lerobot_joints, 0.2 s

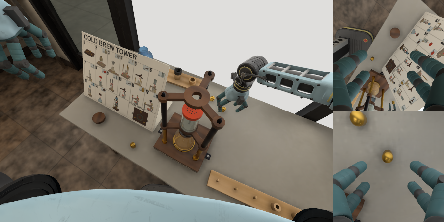R joints 84 43 -107 85 -93 69 -52, 515 -228 59, -1 0 -100, 10 -100 0, 61, tips 19 -39 131, 19 39 131, -19 39 131, -19 -39 131. L joints 121 79 -94 112 -74 113 45, 382 362 363, -1 0 -100, 99 17 -1, 61, tips 18 39 131, 19 -39 131, -19 -39 131, -19 39 131. Torso joints 674. Base. Camera 122 8 619, 52 6 -85, 11 -99 0
{"right_j1.pos": 84.3, "right_j2.pos": 42.5, "right_j3.pos": -107.0, "right_j4.pos": 84.8, "right_j5.pos": -92.6, "right_j6.pos": 69.1, "right_j7.pos": -52.3, "right_grip.pos": 55, "right_thumb_x.pos": 18.5, "right_thumb_y.pos": -38.8, "right_thumb_z.pos": 131.1, "right_index_x.pos": 18.6, "right_index_y.pos": 38.8, "right_index_z.pos": 130.9, "right_middle_x.pos": -18.6, "right_middle_y.pos": 39.1, "right_middle_z.pos": 131.1, "right_ring_x.pos": -18.6, "right_ring_y.pos": -38.9, "right_ring_z.pos": 130.9, "left_j1.pos": 121.1, "left_j2.pos": 79.5, "left_j3.pos": -93.6, "left_j4.pos": 111.8, "left_j5.pos": -73.7, "left_j6.pos": 112.7, "left_j7.pos": 45.3, "left_grip.pos": 55, "left_thumb_x.pos": 18.2, "left_thumb_y.pos": 38.8, "left_thumb_z.pos": 130.7, "left_index_x.pos": 18.6, "left_index_y.pos": -38.7, "left_index_z.pos": 130.9, "left_middle_x.pos": -18.6, "left_middle_y.pos": -38.8, "left_middle_z.pos": 130.8, "left_ring_x.pos": -18.6, "left_ring_y.pos": 38.5, "left_ring_z.pos": 131.1, "t1.pos": 673.6, "forward.pos": 0.0, "left.pos": 0.0, "turn_left.pos": 0.0}

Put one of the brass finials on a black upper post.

{"right_j1.pos": 83.1, "right_j2.pos": 42.2, "right_j3.pos": -107.4, "right_j4.pos": 84.3, "right_j5.pos": -93.5, "right_j6.pos": 67.6, "right_j7.pos": -52.0, "right_grip.pos": 55, "right_thumb_x.pos": 18.2, "right_thumb_y.pos": -38.9, "right_thumb_z.pos": 131.3, "right_index_x.pos": 18.6, "right_index_y.pos": 39.9, "right_index_z.pos": 130.9, "right_middle_x.pos": -18.6, "right_middle_y.pos": 38.8, "right_middle_z.pos": 131.1, "right_ring_x.pos": -18.6, "right_ring_y.pos": -39.0, "right_ring_z.pos": 130.8, "left_j1.pos": 121.1, "left_j2.pos": 79.5, "left_j3.pos": -93.6, "left_j4.pos": 111.8, "left_j5.pos": -73.7, "left_j6.pos": 112.7, "left_j7.pos": 45.3, "left_grip.pos": 55, "left_thumb_x.pos": 18.2, "left_thumb_y.pos": 38.8, "left_thumb_z.pos": 130.5, "left_index_x.pos": 18.6, "left_index_y.pos": -39.3, "left_index_z.pos": 130.6, "left_middle_x.pos": -18.6, "left_middle_y.pos": -39.1, "left_middle_z.pos": 130.8, "left_ring_x.pos": -18.6, "left_ring_y.pos": 38.9, "left_ring_z.pos": 131.1, "t1.pos": 673.6, "forward.pos": 0.0, "left.pos": 0.1, "turn_left.pos": 0.0}
